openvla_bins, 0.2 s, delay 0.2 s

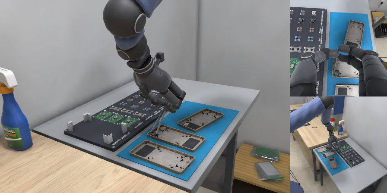R 69 27 828, 39 58 72, 81 17 -57, 0, tips 0 -11 159, 15 8 160, -15 10 160. Base. Camera 407, -4 -93 -36

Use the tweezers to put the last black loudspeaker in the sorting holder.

128 128 129 128 128 128 0 128 128 128 128 128 128 128 128 128 128 128 128
